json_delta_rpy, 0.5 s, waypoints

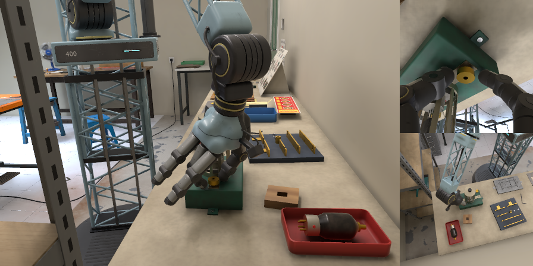R 675 349 75, -29 -15 -95, 44 -90 0, 33, tips 0 -29 176, 30 125 157, 0 27 178, -30 124 157. Base. Camera 1281 264 380, -95 9 -31, 11 99 -5

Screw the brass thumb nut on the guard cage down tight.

{"arm": {"position": {"x": -0.2, "y": 0.5, "z": 0.3}, "rotation": {"roll": 0.1, "pitch": 0.3, "yaw": 1.4}, "grip": 0.15, "thumb": {"thumb_x": 0.0, "thumb_y": 5.1, "thumb_z": 0.0}, "middle": {"middle_x": 0.0, "middle_y": -5.0, "middle_z": 0.0}, "ring": {"ring_x": 0.0, "ring_y": 0.7, "ring_z": -0.6}}, "base": {"forward": 0.1, "left": 0.0, "turn_left": 0.0}}
